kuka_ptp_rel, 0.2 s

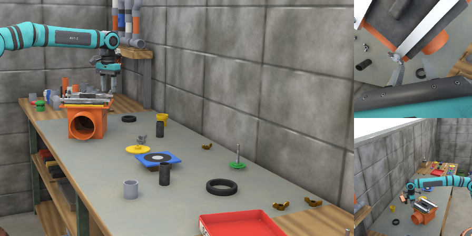R joints -39 16 79 0 85 -14, 652 480 189, 0 -1 -100, -80 59 0, 46. Camera 781 -1529 547, 9 97 -24, 100 -9 2

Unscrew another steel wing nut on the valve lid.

PTP_REL {A1 -0.30, A2 -1.72, A3 2.40, A4 0.34, A5 -0.70, A6 0.22}
GRIP(45.8)
